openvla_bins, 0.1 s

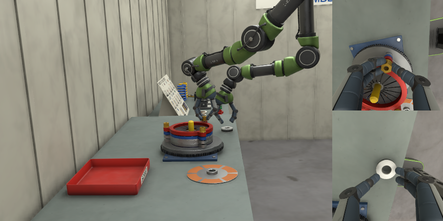R 305 48 1937, 14 97 21, 98 -17 10, 33, tips 0 -26 145, 12 25 147, -12 25 147. L 175 29 1739, -2 97 23, 91 11 -39, 10, tips 0 14 143, 12 -12 145, -12 -14 145. Base. Camera 519, -6 -98 -20

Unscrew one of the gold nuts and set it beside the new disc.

128 128 128 128 128 128 69 128 128 128 128 128 128 128 128 128 128 128 128 125 85 119 0 128 128 128 128 128 128 128 128 128 128 128 128
